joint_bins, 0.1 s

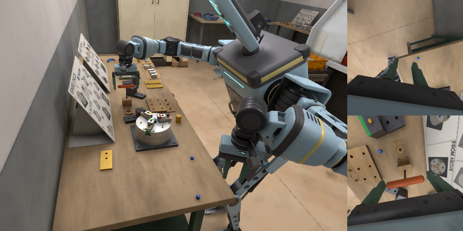R joints 118 45 -83 76 87 -96 -59, 603 -334 120, 1 -1 -100, 100 1 1, 110. L joints 133 85 -87 120 -80 104 -83, 383 428 182, 0 0 -100, 87 -49 0, 36. Torso joints 384. Base. Camera 714 813 661, -28 -80 -53, -96 28 8

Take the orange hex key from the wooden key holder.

128 128 128 128 128 128 128 162 128 128 128 128 128 128 128 83 128 128 128 128
